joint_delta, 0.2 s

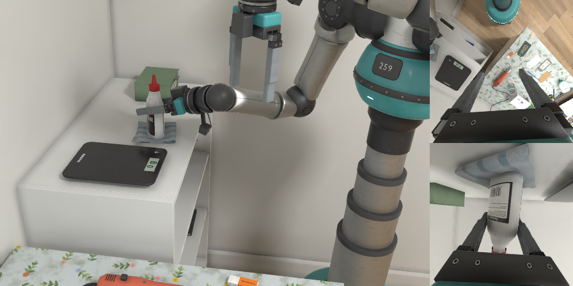R joints -3 17 10 110 137 72 -119, 382 -491 338, 38 -86 -34, 91 41 -1, 56. L joints 111 6 -91 70 110 -98 65, 427 -49 559, 0 0 -100, 0 100 0, 80. Torso joints 293. Camera 980 537 881, -55 -68 -48, -79 61 4

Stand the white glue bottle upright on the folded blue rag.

R500500500499500500501524
